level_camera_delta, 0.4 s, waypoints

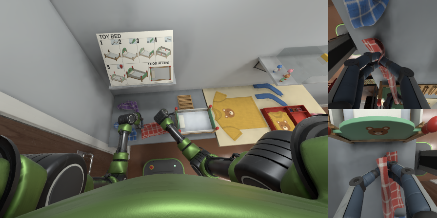R 31 896 366, 25 97 -3, 14 -6 -99, 0, tips 0 -4 144, 12 6 148, -12 11 144. L -174 892 329, 19 98 -9, 20 5 98, 0, tips 0 2 145, 12 -11 145, -12 -8 148. Base. Camera 1004, 0 88 47, 100 0 0

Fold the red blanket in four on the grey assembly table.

R500457469499495502500t500519489i500480490m500491496 L502461458496502497500t500479487i500511495m500521490 B500500500
